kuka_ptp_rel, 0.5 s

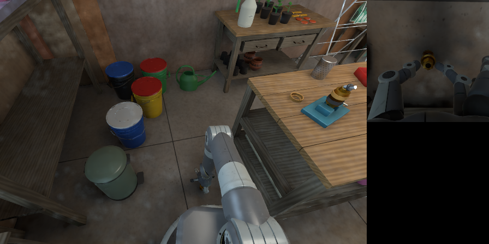R joints -7 100 0 79 -3 1 -5, 476 48 67, 0 0 -100, 97 25 0, 34, tips 0 -30 176, 30 124 157, 0 28 178, -30 124 157. Torso joints 459. Base. Head 4 50. Camera 17 162 1324, 64 4 -77, 7 -100 0

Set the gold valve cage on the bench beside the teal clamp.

PTP_REL {A1 0.10, A2 -0.15, A3 0.25, A4 0.26, A5 -0.28, A6 -0.15, A7 -0.25}
GRIP(34.5)
